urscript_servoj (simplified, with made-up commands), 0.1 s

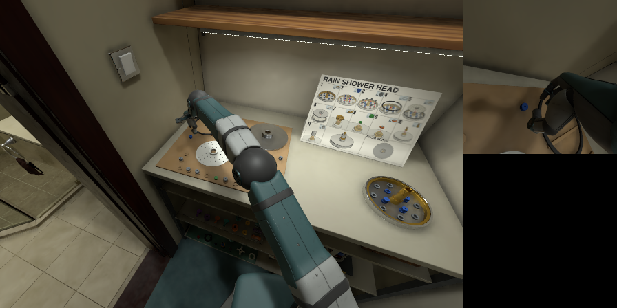R joints -42 57 40 45 0, 627 534 53, 1 1 -100, 74 67 2, 14, tips 17 27 106, 17 67 108, 6 44 74. Torso joints 478. Base. Camera 19 193 581, 68 17 -72, 24 -97 0
servoj([-0.7357, 0.9976, 0.6907, 0.7899, 0.0014])
rq_move(219)
set_thumb([0.017, 0.027, 0.106])
set_index([0.017, 0.067, 0.108])
set_middle([0.006, 0.044, 0.074])
set_torso([0.478])
set_base([0.000, 0.000, 0.0000])

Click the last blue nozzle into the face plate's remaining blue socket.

set_middle([0.006, 0.043, 0.073])
